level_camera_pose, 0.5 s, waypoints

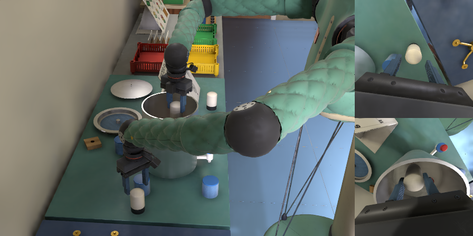R -2 831 1455, 0 100 0, 82 0 -57, 47. L -132 953 1144, 0 100 1, -76 0 -65, 63. Base. Camera 1058, 0 52 86, 100 0 0
R500708614500600500582500443047 L467738536500600501424500435063 B500500500

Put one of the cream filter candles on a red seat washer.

R500710614500600500582500443037
